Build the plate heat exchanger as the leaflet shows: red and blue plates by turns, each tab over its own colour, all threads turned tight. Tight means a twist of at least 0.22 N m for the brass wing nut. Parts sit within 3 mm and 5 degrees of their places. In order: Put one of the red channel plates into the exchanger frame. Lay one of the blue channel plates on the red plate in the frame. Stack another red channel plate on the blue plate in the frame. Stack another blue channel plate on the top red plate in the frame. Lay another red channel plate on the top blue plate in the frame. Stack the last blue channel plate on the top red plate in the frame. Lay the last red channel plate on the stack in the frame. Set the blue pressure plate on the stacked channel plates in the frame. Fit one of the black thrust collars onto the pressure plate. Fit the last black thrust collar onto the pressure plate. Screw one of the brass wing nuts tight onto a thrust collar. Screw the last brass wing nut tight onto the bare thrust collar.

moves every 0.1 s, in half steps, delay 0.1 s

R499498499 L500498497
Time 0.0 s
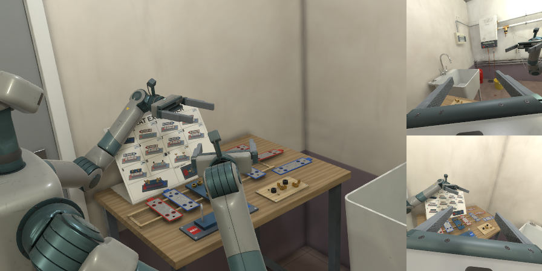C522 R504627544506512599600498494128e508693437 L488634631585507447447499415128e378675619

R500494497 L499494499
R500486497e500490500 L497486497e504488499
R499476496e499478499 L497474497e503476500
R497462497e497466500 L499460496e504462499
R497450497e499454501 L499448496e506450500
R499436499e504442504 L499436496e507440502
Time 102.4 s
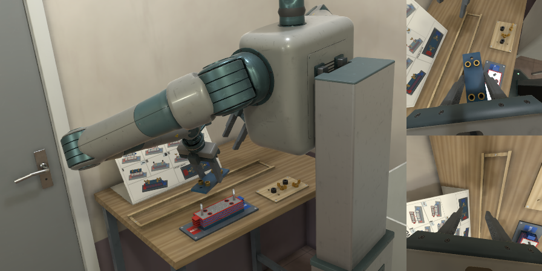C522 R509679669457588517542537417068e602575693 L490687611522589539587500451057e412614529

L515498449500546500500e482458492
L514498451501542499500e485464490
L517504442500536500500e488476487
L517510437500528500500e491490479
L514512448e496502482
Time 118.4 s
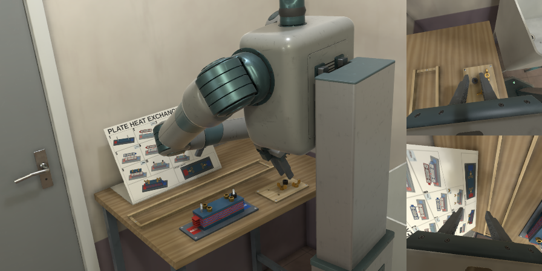C522 R473679660453588506546530416068e567576692 L560707644538588528559500419032e465633578

L500520497
hold
hold
hold
hold
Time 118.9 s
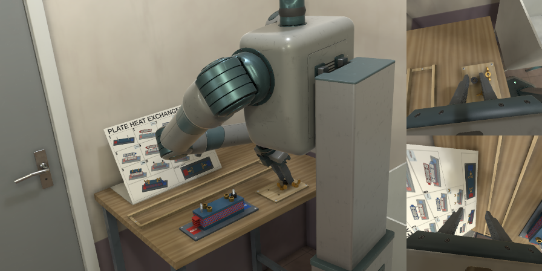C522 R473679660453588506546530416068e567576692 L560712644538588528559500419032e466635577

L500500497500500500477
hold
L500498497
hold
L500492497
L500482497
L494466494
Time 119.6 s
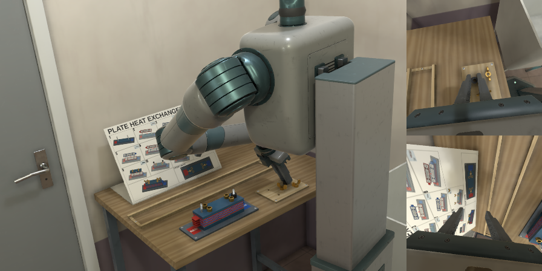C522 R473679660453588506546530416068e567576692 L560712644538588528559500419019e466635577

L485452487
L467438471
L443432452e424462481
L424426437e403456468
L411426427e395452456
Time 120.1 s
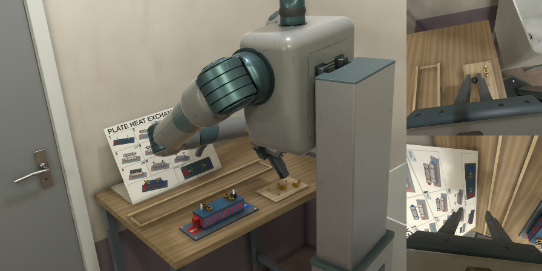C522 R473679660453588506546530416068e567576692 L555702641538588528559501419019e459631576

L404428423e392452448
L402432420e394452438
L399444417e394454427
L396456414e396458414
L390472411e401464401
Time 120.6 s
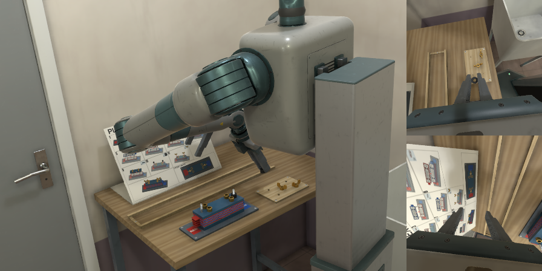C522 R473679660453588506546530416068e567576692 L536688626538588528559501419019e437622565

L389486410e405468389
L389494410e411468380
L389500410e417464375
L389502410e424460371
L389500410e431456364
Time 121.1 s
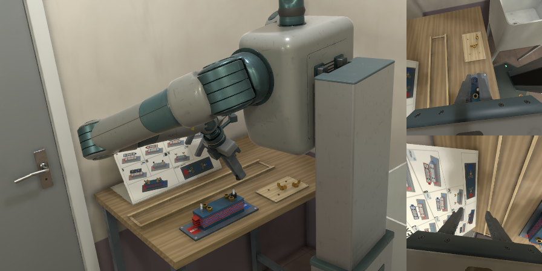C522 R473679659453588506546530416068e568576692 L513685608538588528559501419019e417615542

L390502411e438454360
L392504412e450452363
L402508420e462456376
L415512431e473462393
L440516449e485476423
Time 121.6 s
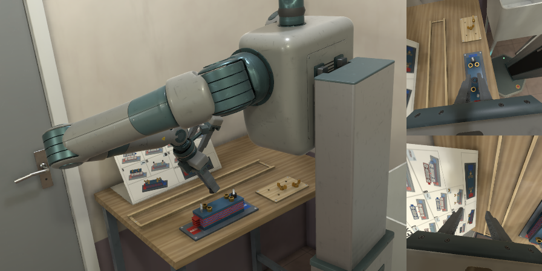C522 R473679659453588506546530416068e568576692 L490686590538588528559501419019e405606514

L467520471e494492459
L486516488e499500484
L497510497501500501500e500502497
hold
hold
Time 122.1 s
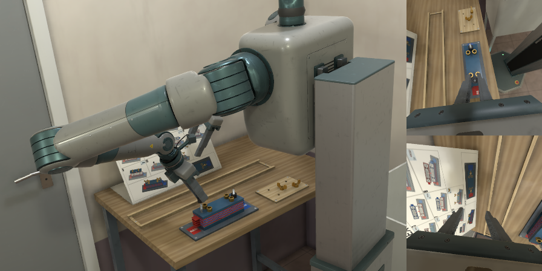C522 R473679659453588506546530416068e568576692 L482689584538588528558501419019e404604504

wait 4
L503500500
hold
hold
hold
L501502499
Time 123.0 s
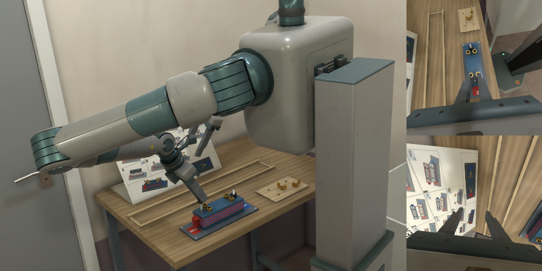C522 R473679659453588506546530416068e568576692 L482690584538588529559501419019e404604504

L504508499497500500500
L504514499
L503518497
L501520499500500500500
L501522499
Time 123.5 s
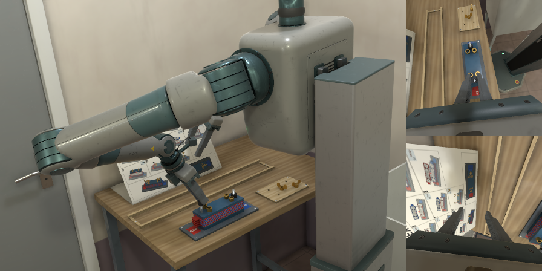C522 R473679659453588506546530416068e568576692 L482692584538588527559500419019e404605505

L501522499
L501522499
L501516499
hold
hold
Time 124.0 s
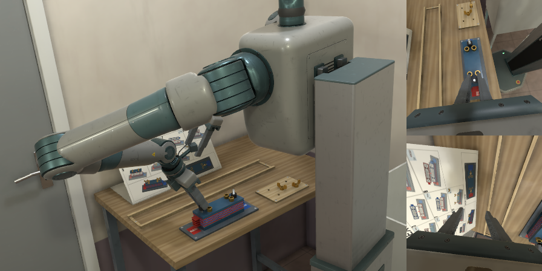C522 R473679659453588506546530416068e568576692 L482697584538588528559500419019e405608505

hold
hold
L501506499
L501512499
hold
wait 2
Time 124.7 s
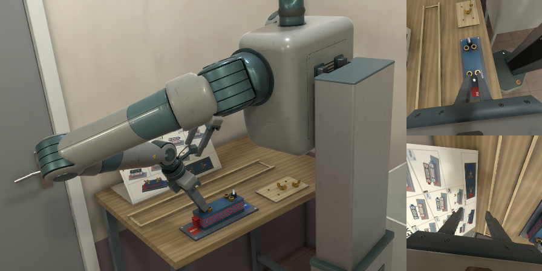C522 R473679659453588506546530416068e568576692 L482699584538588528559500419019e405610505

hold
L501500499500498500510
L501500499500498500508
hold
hold
hold
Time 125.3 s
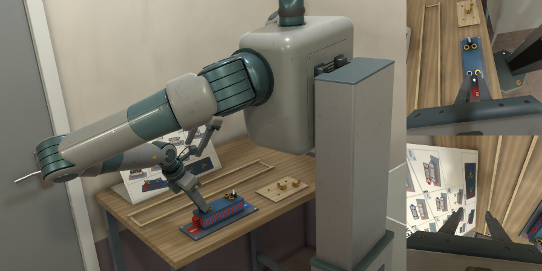C522 R473679659453588506546530416068e568576692 L482699584538588528559500419019e406610504

hold
L501492499
L500466497
L499438496e489460503
L497422494496500507500e484446515
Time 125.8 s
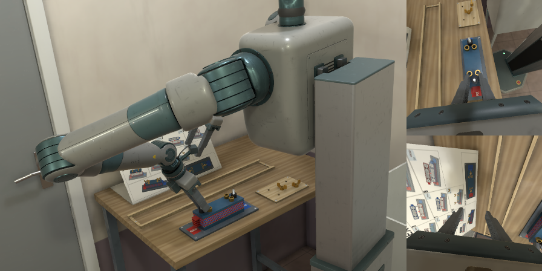C522 R473679659453588506546530416068e568576692 L482698584538588528559500419027e405609504

L496420490490502515500
L493424487482502525500
L490428484477500531500
L486428483474500536500
L485426481471500539500e508418619
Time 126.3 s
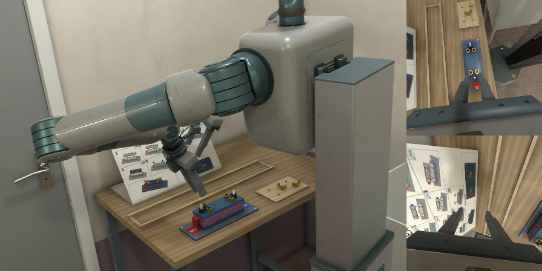C522 R473679659453588506546530416068e568576692 L481682582528594521559500419027e403598512

L484424480469500540500e517408628
L485428481471500539500
L489448486479500528500
hold
L499488493
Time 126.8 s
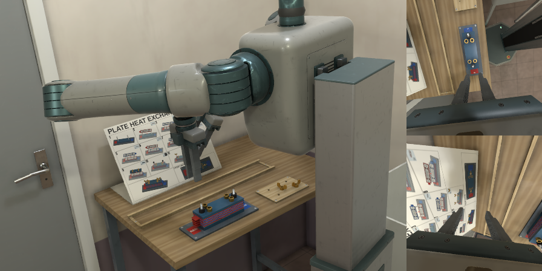C522 R473679660453588506546530416068e567576692 L478668579502600502559500419027e406582535

hold
hold
L500498497
B496502500
B486506500
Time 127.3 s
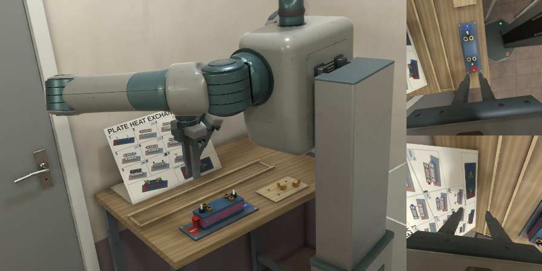C522 R473679659453588506546530416068e568576692 L477667579500600500559500419027e406580537

B471512500
B459517500
B452520501
B452520501
B459518500
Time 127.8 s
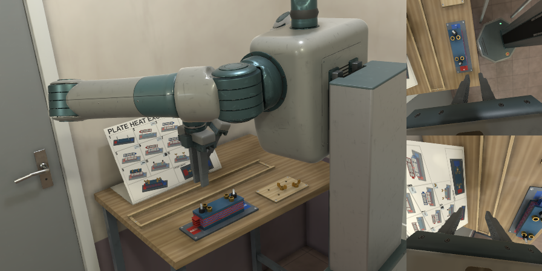C522 R480679643453588506546530416068e575576676 L485666562500600500559500419027e414580521

B471513500
B486506500
hold
hold
hold
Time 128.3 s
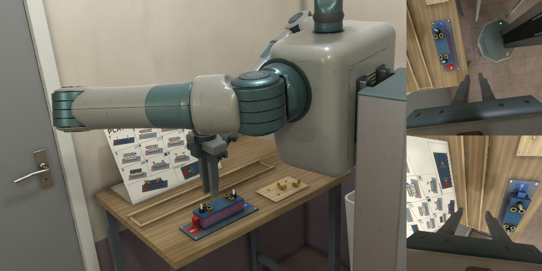C522 R486678629453588506546530416068e580576662 L490667548500600501559501419027e420580507

hold
hold
hold
hold
hold
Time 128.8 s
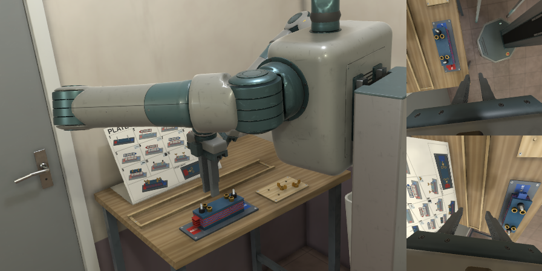C522 R486678630453588506546530416068e581576663 L491666549500600500559500419027e419580507

hold
hold
hold
R527504496493512496461
R551512498486526491500
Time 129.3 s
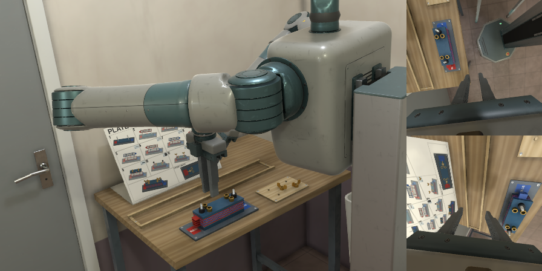C522 R486679630453588506546530416068e581576663 L490667549500600500559500419027e419580507

R572518500480536488500
R579520502480540488500
R582520502481540485500
R582520499482540484500
R582520499483542485500
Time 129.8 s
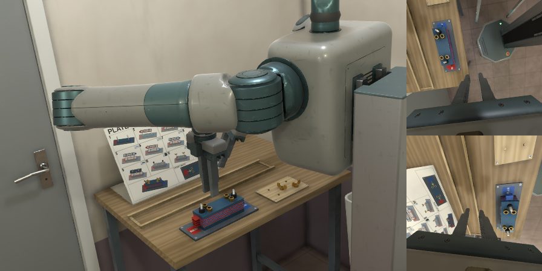C522 R499682631461592505527517405029e589578664 L490667549500600500559500419027e419580507

R579520499483542485500
R581520501483542485500
R581520501485542484500
R581520501486542486500
R581520501488544484500e538508500
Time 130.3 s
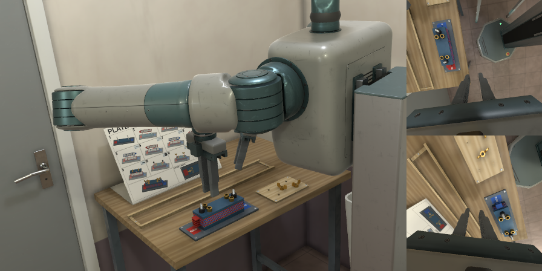C522 R515687631472596503499503400029e599581664 L490667549500600500559500419027e419580507

R581520501489544486500e537506498
R582520499490544484500e537506498
R579520499490544484500
R579520499490544484500
R576520499492544483500
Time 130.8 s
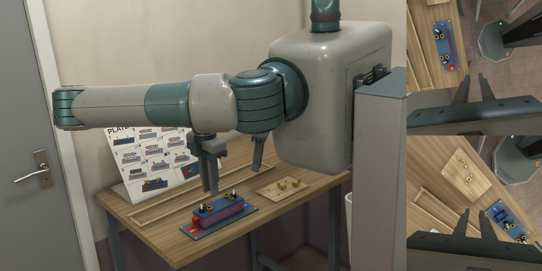C522 R532691632483599502468497405029e608583664 L490667549500600500559500419027e419580507

R572520500493544484500
R566522500495540486500
R562528499495538486500
R557540499498534486500
R551552498499532487500
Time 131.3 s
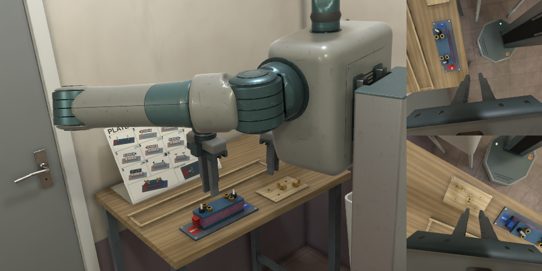C522 R545696632493600501443497418029e616586663 L490667549500600500559500419027e419580507

R534542498500522492500
R520524498
hold
hold
hold
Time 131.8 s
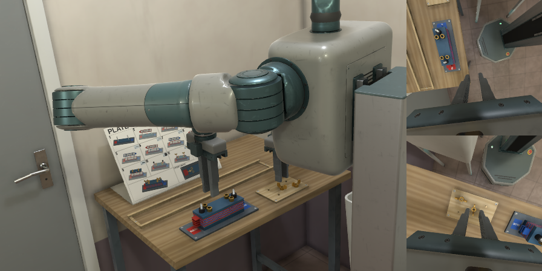C522 R553704632500600500430500429029e617590662 L490667549500600500559500419027e419580507

R499518499
R497536500500502500500
R497546500
R500544500e477520499
R500534497
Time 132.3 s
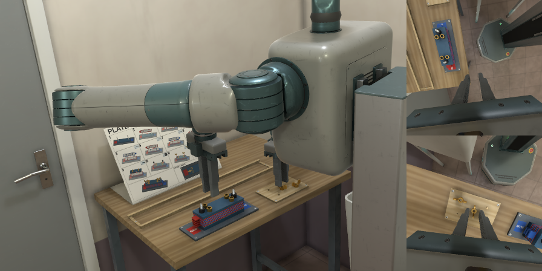C522 R553709633500600500429500430029e616593662 L490667549500600500559500419027e419580507

R500526497
hold
R500506497
hold
hold
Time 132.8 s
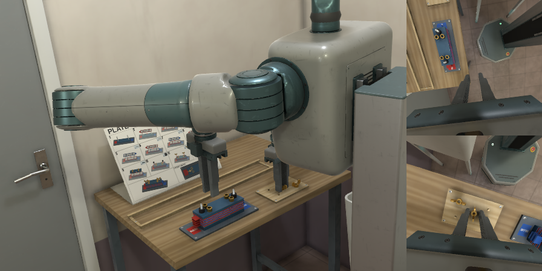C522 R553714633500600500429500430029e613595662 L490667549500600500559500419027e419580507

hold
R500498497500500500479
hold
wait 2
R500492497
R500482497
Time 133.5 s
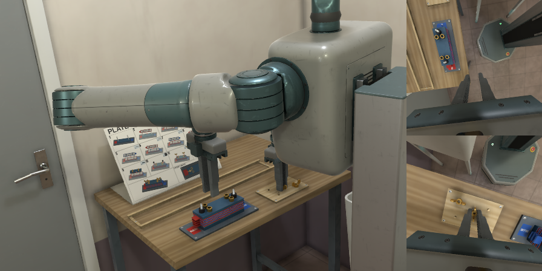C522 R553714633500600500429500430016e613595662 L490667549500600500559500419027e419580507

R496466496
R489448491
R478434482500508500500
R463422472500522500500
R444416459499536499500
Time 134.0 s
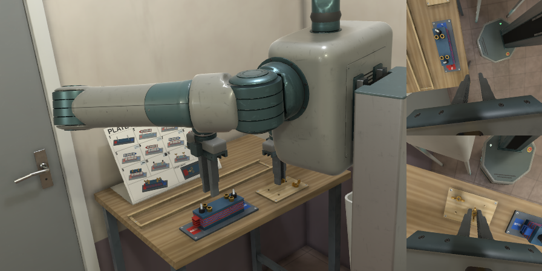C522 R551707632500600500428500430016e614592662 L490667549500600500559500419027e419580507

R428412450500544500500e433478508
R417418441500548500500e414480508
R407432434500548500500
R399452428500548500500
R392474424500548500500
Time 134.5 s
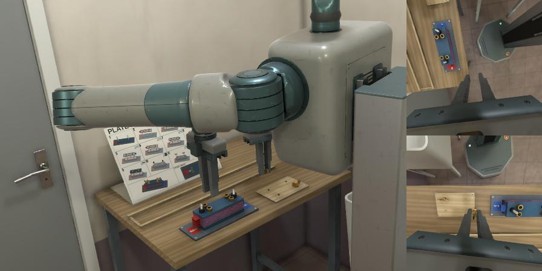C522 R535690621500600500410500457016e601588664 L490667549500600500559500419027e419580507

R390490425500546500500
R399500428500544500500
R408506435499538501500e389526470
R421512443499528501500e406524471
R440516457
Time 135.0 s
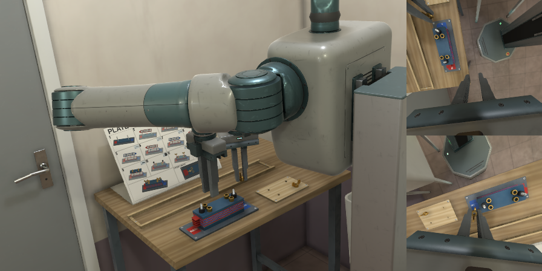C522 R513688607501600500401501487016e576593660 L490667549500600500559500419027e420580507

R467520474
R486516488501502501500
hold
hold
hold
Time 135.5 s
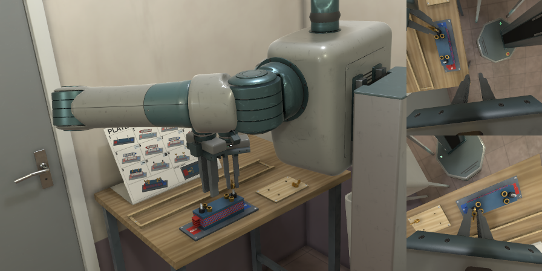C522 R507692603500600500400500491016e567597656 L490667549500600500559500419027e419580507

hold
hold
hold
R503498500
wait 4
R501502499500498500500
R501506499
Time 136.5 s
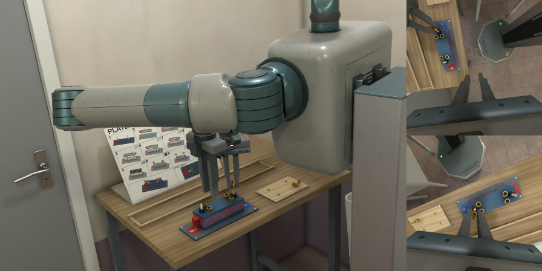C522 R508692603500600500400500491016e567597657 L490667549500600500559500419027e419580507

R503510500501498501500
R501510499501498501500
R501512499
R501510499
R501508499
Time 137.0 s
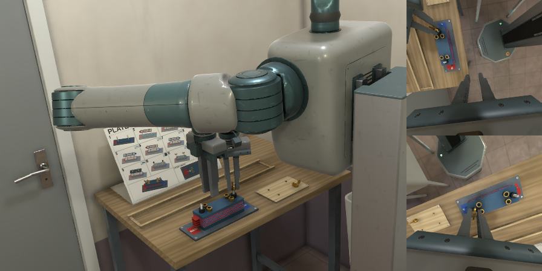C522 R508694603500600500401500490016e567598656 L490667549500600500559500419027e419580507

hold
hold
hold
R501500499
R501504499
R501508499500502500500
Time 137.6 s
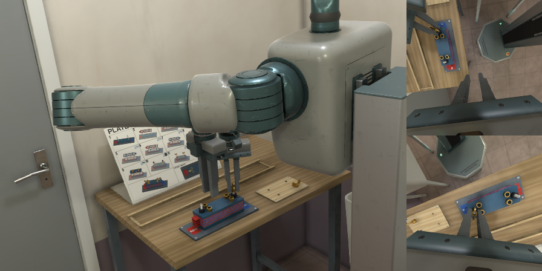C522 R508695603500600500401500490016e567599656 L490667549500600500559500419027e419580507

R500510497500508500500
R500506497500546500500
R500502497501590501500
R500502497501624501500
R499502499501630501500e519542493
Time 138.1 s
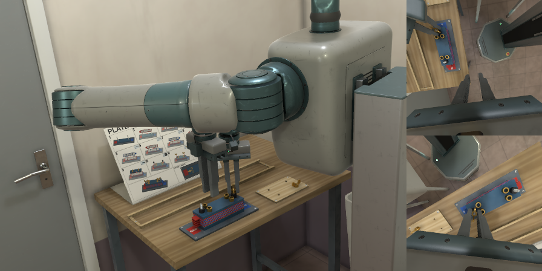C522 R508696603500600500401500511016e568602656 L490667549500600500559500419027e419580507

R499502499500598503500
R499502499500556503500
hold
hold
hold
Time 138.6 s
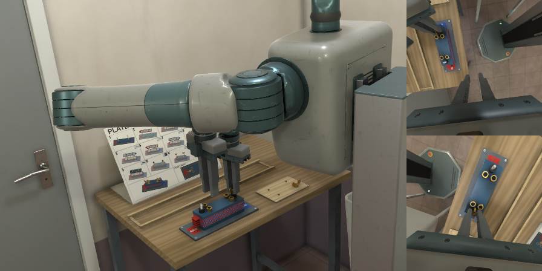C522 R508696603500600501424500565016e570607655 L490667549500600500559500419027e419580507

hold
R500502497500500500524
hold
hold
hold
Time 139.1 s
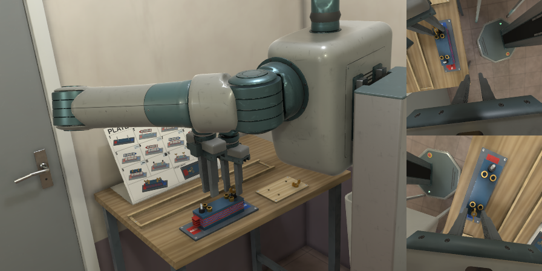C522 R507697603500600501425500566040e570607655 L490667549500600500559500419027e419580507

R511496503501496501500
R527494511500488500500
R539494515500480500500
R546494514500474500500
R547496505500472500500
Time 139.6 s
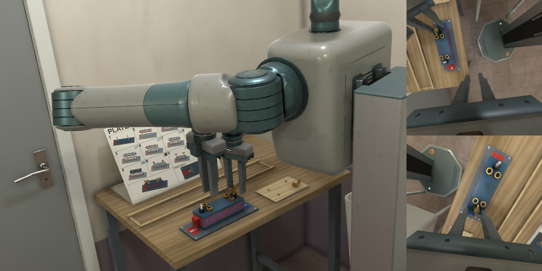C522 R511696605500600501420500561040e573606656 L490667549500600500559500419027e419580507

R544496494500472500500
R534498481500472500500
R522498471500472500500
R508498462500472500500
R497498459500472500500
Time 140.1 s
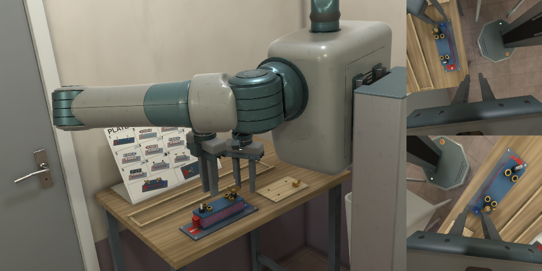C522 R518696603499600501410499543040e579605658 L490667549500600500559500419027e419580507

R488500462499472499500e456498489
R483500461499472499500
R475498471500472500500
R469498485500472500500
R466498502500474500500
